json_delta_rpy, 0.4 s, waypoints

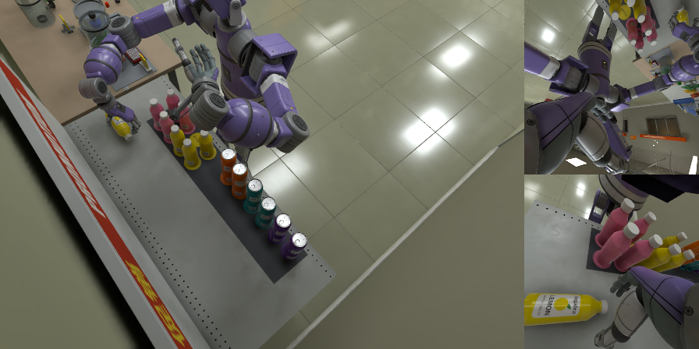R 497 -100 102, 37 -11 -92, -78 50 -37, 75, tips 15 2 124, 21 92 125, 4 92 125, -13 92 121. L 287 181 606, -13 -93 35, 59 21 78, 77, tips 15 -1 125, 21 -92 125, 4 -93 126, -12 -93 122. Base. Camera 572 769 1214, -32 -29 -90, -77 63 7

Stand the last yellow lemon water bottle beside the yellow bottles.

{"right": {"position": {"x": -8.6, "y": -58.5, "z": -4.9}, "rotation": {"roll": -15.3, "pitch": 13.5, "yaw": 17.4}, "thumb": {"thumb_x": 0.1, "thumb_y": 0.2, "thumb_z": 0.0}, "index": {"index_x": 0.0, "index_y": -0.2, "index_z": 0.0}, "middle": {"middle_x": 0.0, "middle_y": -0.2, "middle_z": 0.0}, "ring": {"ring_x": 0.0, "ring_y": -0.2, "ring_z": 0.0}}, "left": {"position": {"x": 0.0, "y": 0.1, "z": 0.0}, "thumb": {"thumb_x": 0.0, "thumb_y": -0.2, "thumb_z": 0.0}, "index": {"index_x": 0.0, "index_y": 0.1, "index_z": 0.0}, "middle": {"middle_x": 0.0, "middle_y": -0.2, "middle_z": 0.0}, "ring": {"ring_x": 0.0, "ring_y": -0.2, "ring_z": 0.0}}}
